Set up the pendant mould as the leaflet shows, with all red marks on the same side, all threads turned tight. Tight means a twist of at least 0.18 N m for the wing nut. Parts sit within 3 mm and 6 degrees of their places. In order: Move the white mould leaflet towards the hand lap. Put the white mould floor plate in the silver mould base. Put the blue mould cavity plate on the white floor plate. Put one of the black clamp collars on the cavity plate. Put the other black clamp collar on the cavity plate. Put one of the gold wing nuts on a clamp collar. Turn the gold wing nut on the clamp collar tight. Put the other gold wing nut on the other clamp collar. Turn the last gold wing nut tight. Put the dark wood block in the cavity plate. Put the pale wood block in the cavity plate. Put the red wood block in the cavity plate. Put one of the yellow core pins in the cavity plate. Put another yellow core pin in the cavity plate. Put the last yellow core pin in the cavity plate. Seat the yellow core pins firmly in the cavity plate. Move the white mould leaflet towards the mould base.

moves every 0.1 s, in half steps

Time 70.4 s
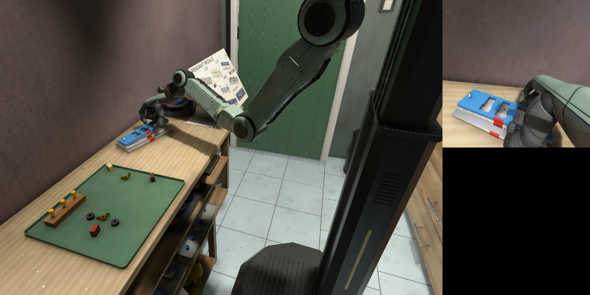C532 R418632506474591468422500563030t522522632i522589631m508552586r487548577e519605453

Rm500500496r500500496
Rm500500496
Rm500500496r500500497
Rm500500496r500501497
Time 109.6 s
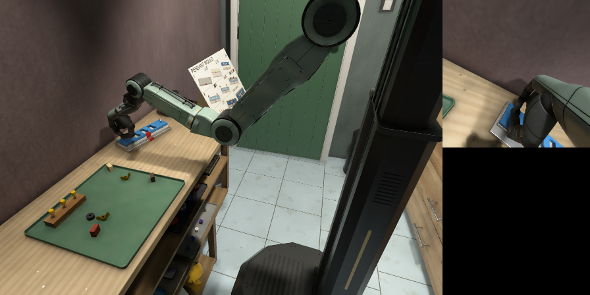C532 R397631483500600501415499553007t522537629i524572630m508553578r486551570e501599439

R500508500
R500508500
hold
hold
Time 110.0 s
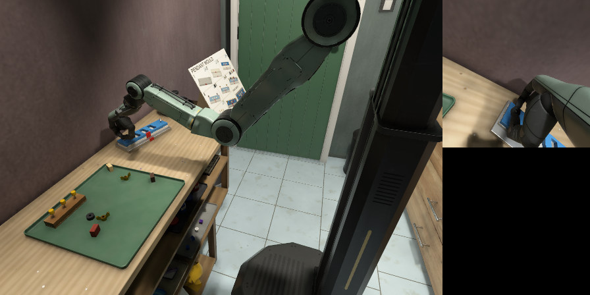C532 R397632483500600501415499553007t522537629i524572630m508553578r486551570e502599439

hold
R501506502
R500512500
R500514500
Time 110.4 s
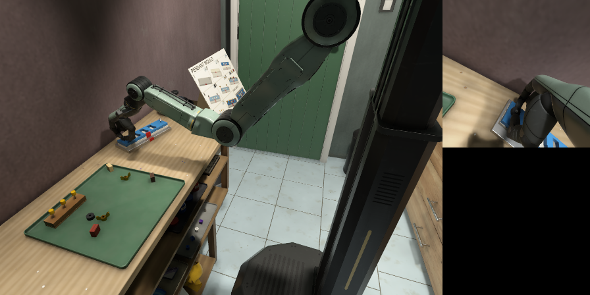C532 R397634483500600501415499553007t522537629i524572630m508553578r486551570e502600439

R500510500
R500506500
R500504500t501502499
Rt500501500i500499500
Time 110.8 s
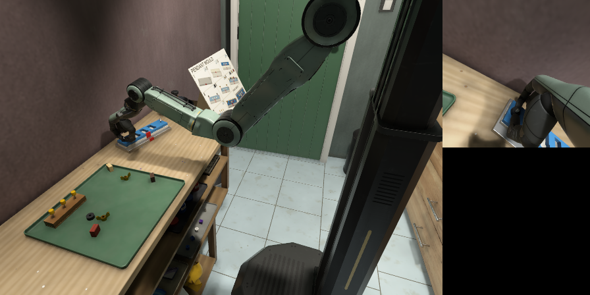C532 R397635483500600501415499553007t523537629i524572630m508553578r486551570e502600439

R501500502t500499500i500501500
hold
Rt500499500i500501500
Rt500499500i500501500
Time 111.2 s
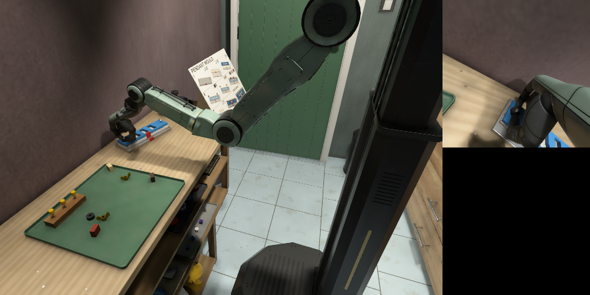C532 R397635483500600501415499553009t522535629i524573631m508553578r486551570e502600439

Rt500496501i500503500
Rt500494500i499508500m500499503r500499503
Rt500498500i499504500m500499505r500498504
R499498498t500498499i499505500m500500507r500499506
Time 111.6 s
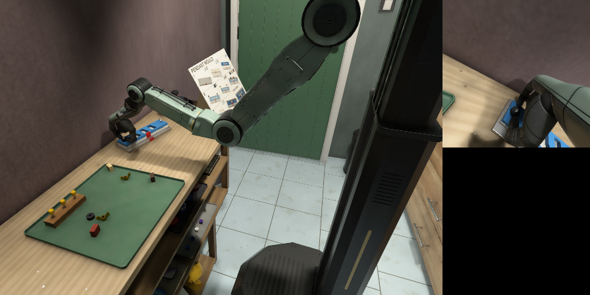C532 R397635483500600501415499553016t522531629i523579631m508552582r486550573e502600439

R499492498m500500507r500499506
R500482500t500500499i500502500m500500506r500499505
R500472500t500501500r500499503
R500462500m500500502
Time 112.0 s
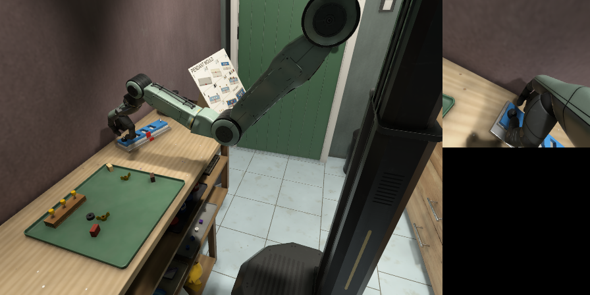C532 R397630483500600501415499553017t522531629i523582631m508552589r486548579e502599439

R501460483499504498500r500500501
R501466447500512500500m500500501
R502476417501520508500
R506480403502524525500
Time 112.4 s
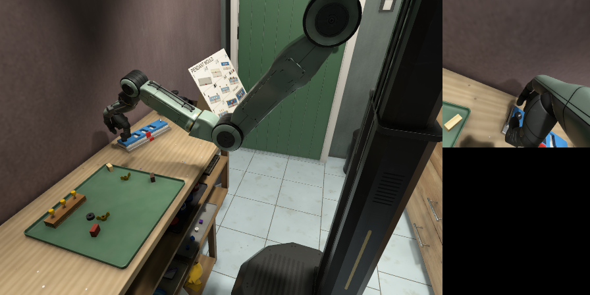C532 R397623470494600502422495562017t522531629i523582631m508552590r486548579e502601434

R510486404505524540500
R514492413506524551500
R513496418504524551500
R509500406498526539500
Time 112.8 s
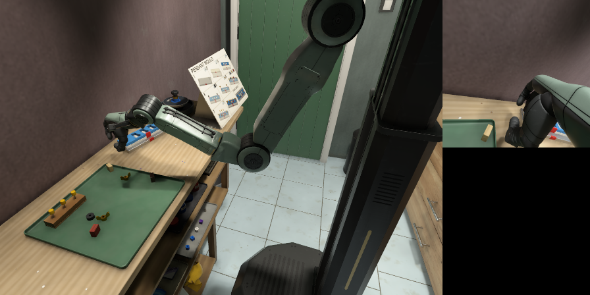C532 R399621451461592509441468574017t522531629i523582631m508552590r486548579e519612421

R504502391491526524500
R501502382483524512500
R500502380481522500500
R498502385484520478500
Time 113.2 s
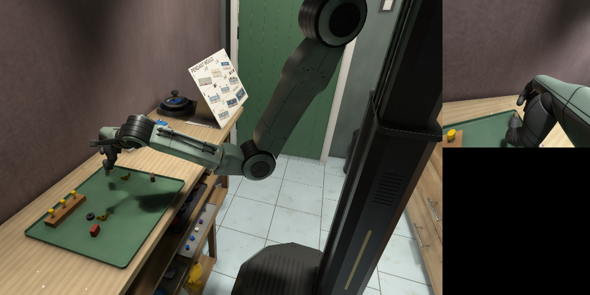C532 R399621425458590506458474587017t522531629i523582631m508552590r486548579e520612411

R493506391487518460500
R491508404489516453500
R493510416491514453500
R495512422489514455500
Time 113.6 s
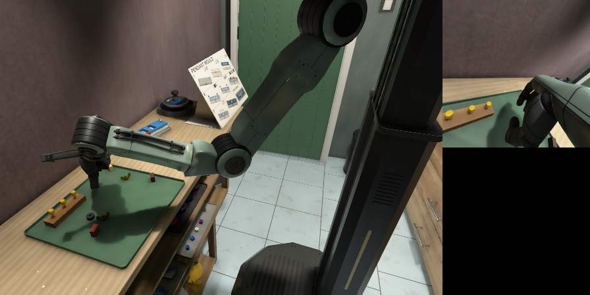C532 R399624405489599503464493593017t522531629i523582631m508552590r486548579e500600400

R498528418492516469500
R500546416495518485500
R502548430498516494500
R501534453498510501500
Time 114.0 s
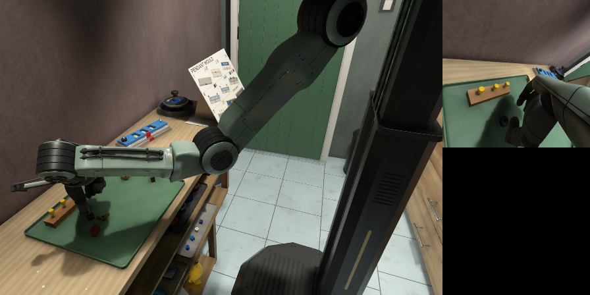C532 R400633388500600501476499597017t522531629i523582631m508552590r486548579e491589391

R501516479498504501500
hold
hold
R500500500
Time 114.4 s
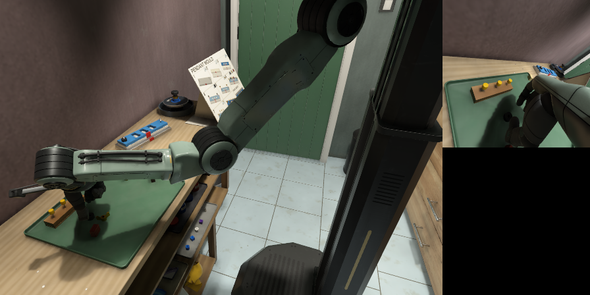C532 R400634387500600500477500597017t522531629i523582631m508552590r486548579e490588389

hold
hold
hold
R498522501
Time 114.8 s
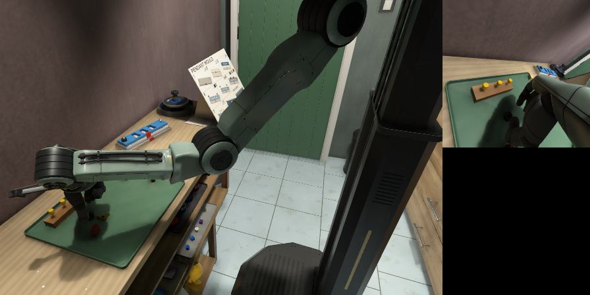C532 R400634387500600500477500597017t522531629i523582631m508552590r486548579e490588389

R499542498t500501500i500498500
R500546500i500498499m500500499
R500538500t500504499i500496499m500500496r500500497
R500522500t500500499i500499500m500501500r500500501
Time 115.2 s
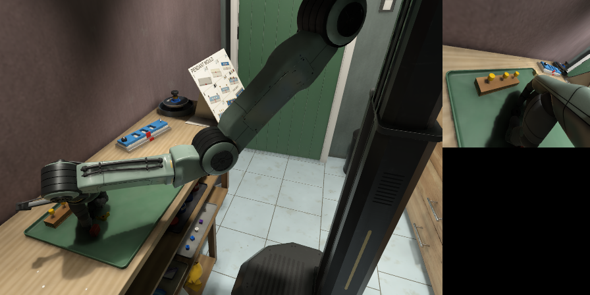C532 R400644387501600500477500597013t522533628i523579630m508552587r486549578e491589389

Rt500502500i500498500m500501500r500500499
Rt500499501i500501501m500500502r500500502
Ri500499501
Rt500503500i501496501
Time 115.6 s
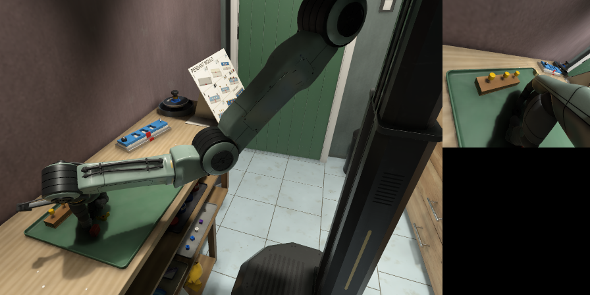C532 R400644386500600500477500597013t522533629i523578630m508553589r486548580e491589389

Rt500505500m500500501
Ri500495500
Rt500503500i500495500
Rt500499499i500499499m500500499r500500499
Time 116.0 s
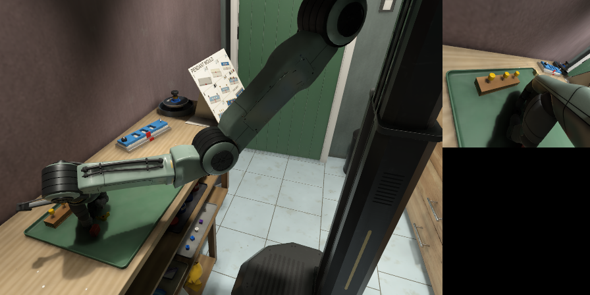C532 R400644387500600500477500597007t522537629i524573631m508552590r486548580e491589389

Rt500501498i500498498m500500496r500500497
Rr500500496
Rt501503499i501497500m500500496
Rm500500496r500500497
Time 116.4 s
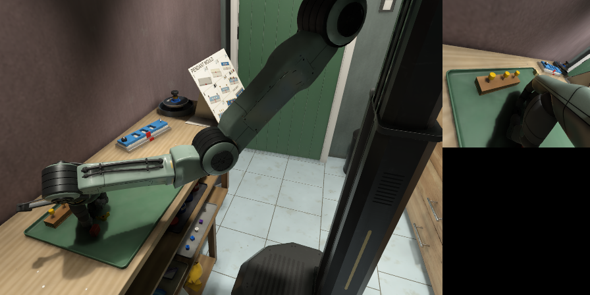C532 R400644386500600500477500597007t522537628i524573630m508553585r486549576e491589389

Rm500500496r500500497
Rt500503499i500497499m500500496r500500497
R500502500i500496499m500500496r500501497
hold
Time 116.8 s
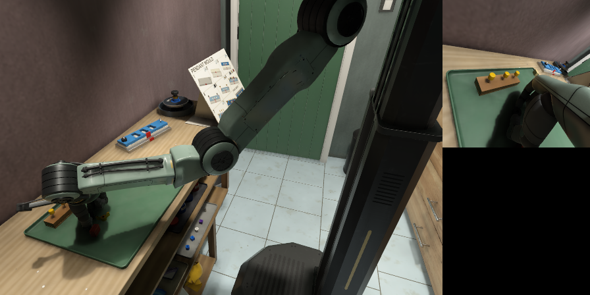C532 R400644386500600500477500597007t522537628i524573630m508553580r486549572e491589389

R500496500m500501498r500501497
R500490500
R500480500
R501470504
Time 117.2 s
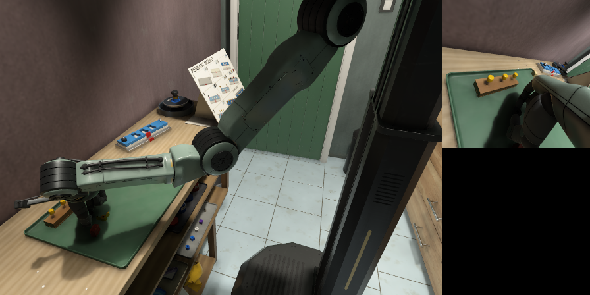C532 R400641386500600500477500597007t522537628i524573631m508554578r486550570e491589389

R505452522
R511438545501500502500
R516442568502498506500
R520452586501496510500
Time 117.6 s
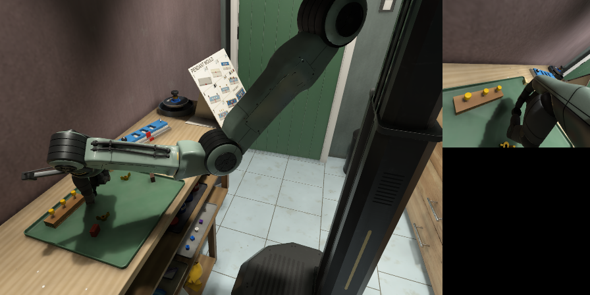C532 R402629398497600500476499597007t522537628i524573631m508554578r486550570e493593394

R522468592504498518500
R524484593506500530500
R526494592508500537500
R529496600510500543500
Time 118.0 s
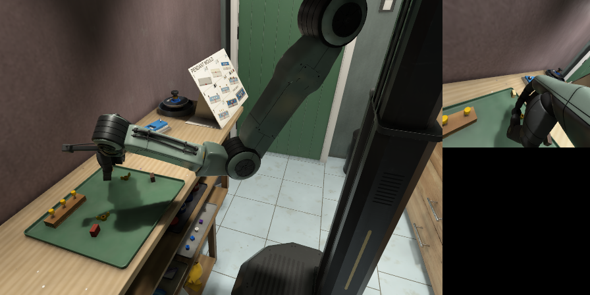C532 R406624419473596504476490597007t522537628i524573631m508554578r486550570e508605404

R533496611509502546500
R532498622509502535500
R529500627511502515500
R527502626514500504500
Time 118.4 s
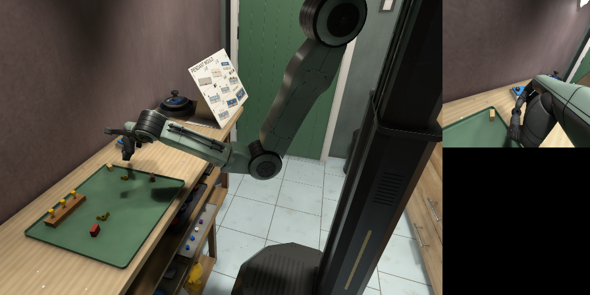C532 R412624446456589510480479596007t522537628i524573631m508554578r486550570e526614414

R525502627515500499500
R526502628510500492500
R525500628506498487500
R522502632499494477500
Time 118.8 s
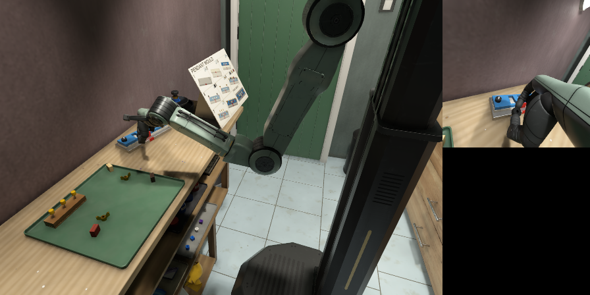C532 R418624474462592514475475594007t522537628i524573631m508554578r486550570e529615422

R519504633490490463500
R519504633486488456500
R519504633486490456500
R519502628490494463500
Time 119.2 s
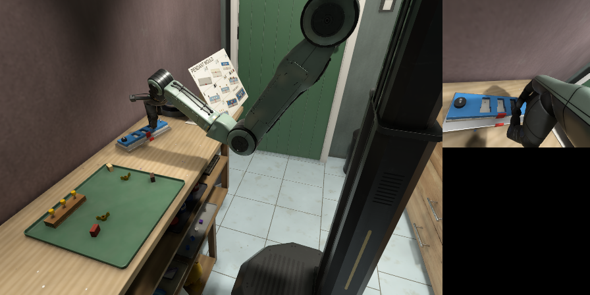C532 R423626503492600502463495593007t522537628i524573631m508554578r486550570e515607437

R520502620494496477500
R519508597499496490500
R516516568501498497500
R510516537
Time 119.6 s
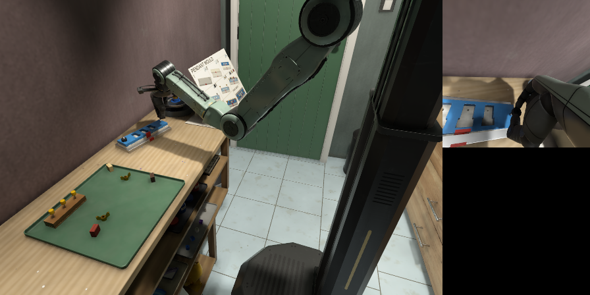C532 R427628522500600499461501592007t522537628i524573631m508554578r486550570e509601450

R502508512
hold
R499500498
hold
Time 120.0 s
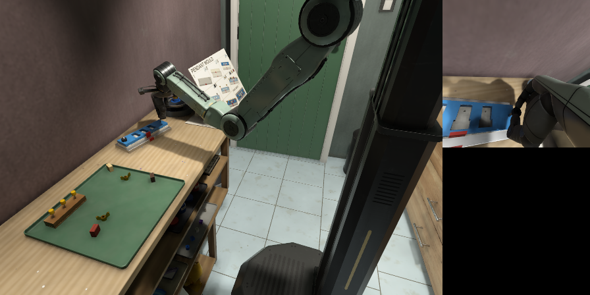C532 R427629522500600500461500592007t522537628i524573631m508554578r486550570e510601450

hold
hold
R497504499
R496508499503500501500
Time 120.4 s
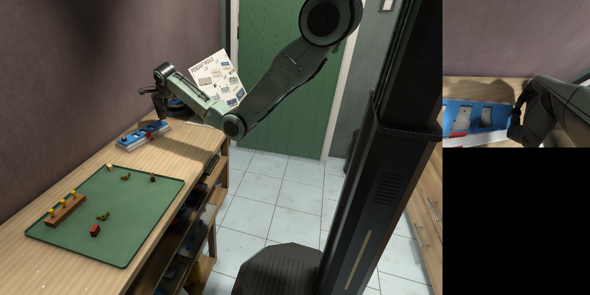C532 R427629522500600501461499592007t522537628i524573631m508554578r486550570e510601450

R497508499
R499508498
R500508500
R500508500
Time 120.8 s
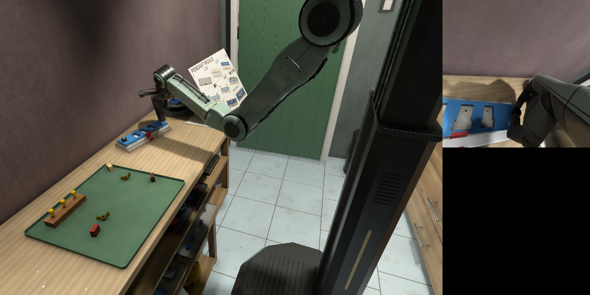C532 R426631522499600501461498592007t522537628i524573631m508554578r486550570e510601449

R500506500
R500506500
hold
hold
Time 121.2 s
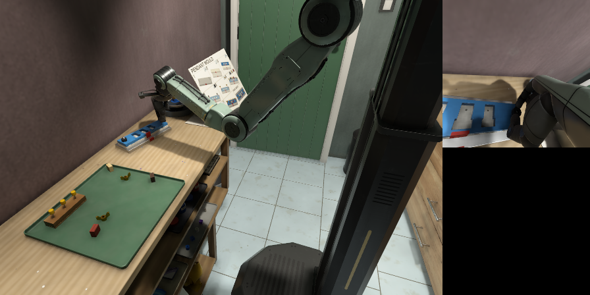C532 R426632522499600501461498592007t522537628i524573631m508554578r486550570e511601449

R500500500
hold
hold
R500506500
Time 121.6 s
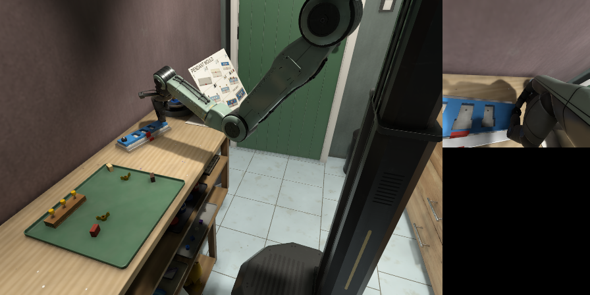C532 R426632522499600501461498592007t522537628i524573631m508554578r486550570e511602449

R500512500
R500514500
R502510499t501503500i501496498r500501500
R502506499
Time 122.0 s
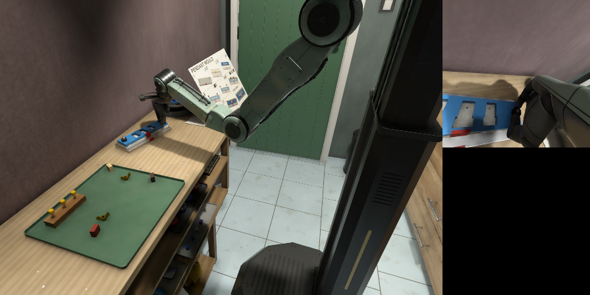C532 R427635522499600501461498592007t522537629i524572630m508554578r486550569e511602449

R500504500t501502500i501497498
Rt500501499i500499500
R500500500t500500499i500501500r500499500
hold
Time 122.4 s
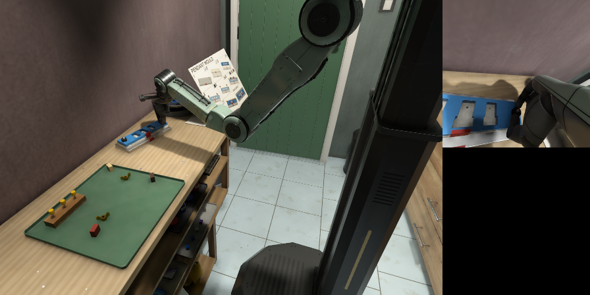C532 R427635522499600501461498592008t522536628i524573631m508554578r486550570e511602449

Rt500499500i500501500
Rt500498500i500501500
Rt500496500i499503500
Rt500493501i499508500m500499503r500499503
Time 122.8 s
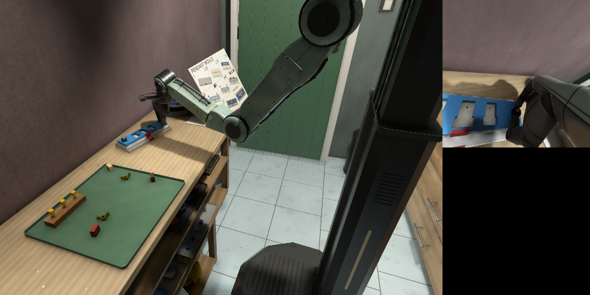C532 R427635522499600501461498592013t522533628i524576630m508554578r486550570e511602449

Rt500496500i499507500m500499506r500499506
R500498500t499500500i500503500m500500507r500499506
Rt500501500i499502500m500500507r500500506
R500496500t500501500m500500505r500500504
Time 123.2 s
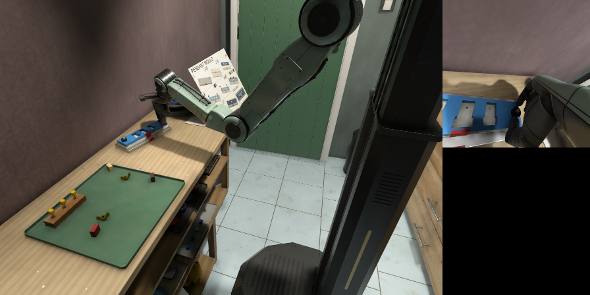C532 R427635522499600501461498592017t522531629i523581630m508553587r486549577e511602449

R500486500r500500503
R500474500i500499500m500500502
R500464500i500499500
R499460490500496500500t500498500i500502500
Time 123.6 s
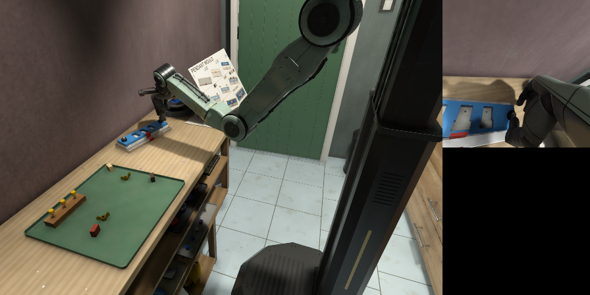C532 R427629522499600501461498592017t522531629i523581630m508553589r486548579e510601449

R493464458499478498500t500494500i499506500
R488472426503462501500t500493501i499507500
R489480409513456515500t500495500
R491484408523456526500
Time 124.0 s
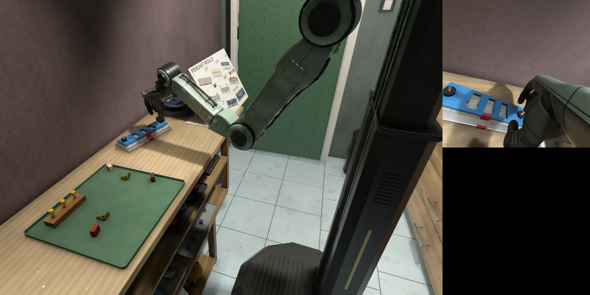C532 R424623506491599508437488577028t522524629i522589631m508553590r486548579e515606443

R495490422528464533500
R497494434528470539500
R497498427524466534500
R492500406520454523500
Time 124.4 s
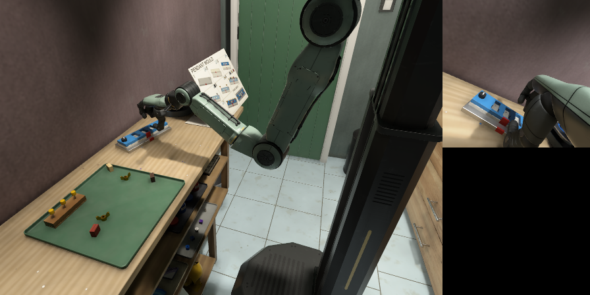C532 R422621490464591521426458553028t522524629i522589631m508553590r486548579e535616430

R484500387518442509500
R480502380516438497500
R479502391508442485500
R480504414497454472500
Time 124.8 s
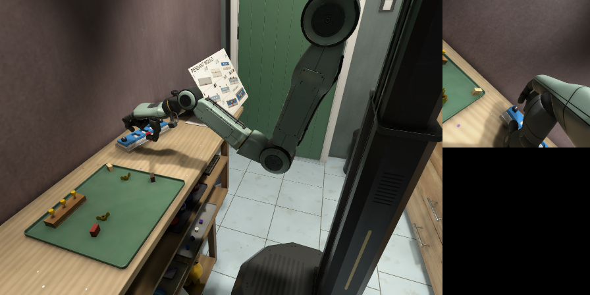C532 R418621465462592513409461513028t522524629i522589631m508553590r486548579e540617425

R478504427489462461500
R478506427489462453500
R477508423492460450500
R479522416495456460500
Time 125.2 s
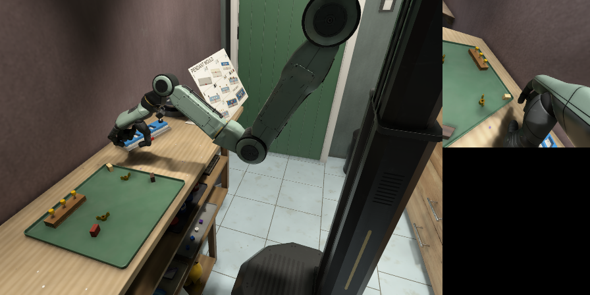C532 R414624449493600502401493486028t522524629i522589631m508553590r486548579e521611431

R481536409497454478500
R487538422499462490500
R492530444499472496500
R496516470498484501500
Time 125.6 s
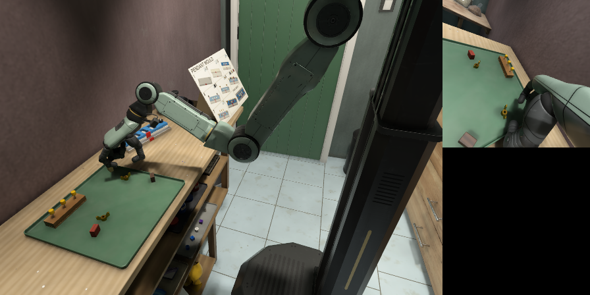C532 R412631433500600501408501461028t522524629i522589631m508553590r486548579e514608429

R497506491
hold
R500500500
hold
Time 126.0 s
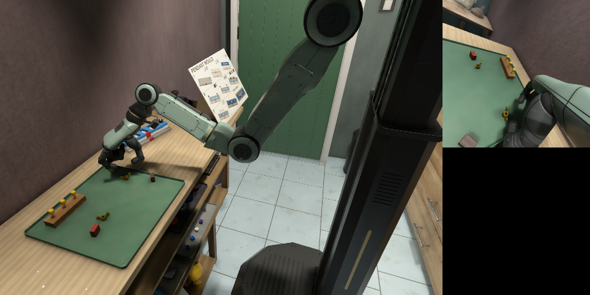C532 R412631433500600500408500460028t522524629i522589631m508553590r486548579e514608429

hold
R498508494500478500500
R496518489500458500500
R494526489500456500500
